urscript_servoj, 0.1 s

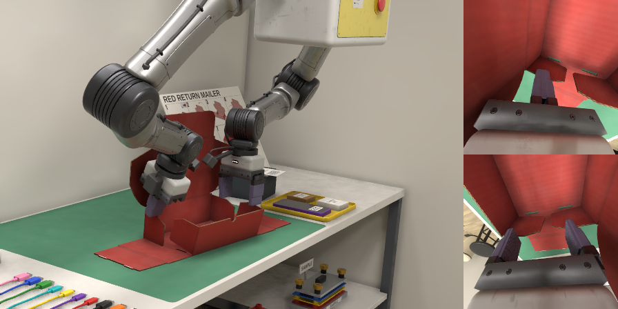R joints 34 24 -102 113 29 -83 17, 198 -36 85, -1 1 -100, 99 -14 -1, 80. L joints 20 47 -84 117 2 -66 -12, 283 187 80, 38 -5 -92, -92 12 -38, 0. Torso joints 563. Camera -702 1506 546, 51 -84 -20, -85 -53 7
servoj([0.5934, 0.4112, -1.7819, 1.9675, 0.5088, -1.4495, 0.2958]) # right
rq_move(37) # right
servoj([0.3478, 0.8264, -1.4661, 2.0396, 0.0424, -1.1603, -0.2063]) # left
rq_move(255) # left
set_torso([0.563])

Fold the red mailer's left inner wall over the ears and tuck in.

servoj([0.6011, 0.4126, -1.7774, 1.9297, 0.5107, -1.4233, 0.2729]) # right
servoj([0.3417, 0.8240, -1.4711, 2.0291, 0.0431, -1.1579, -0.2051]) # left
rq_move(253) # left
set_torso([0.562])
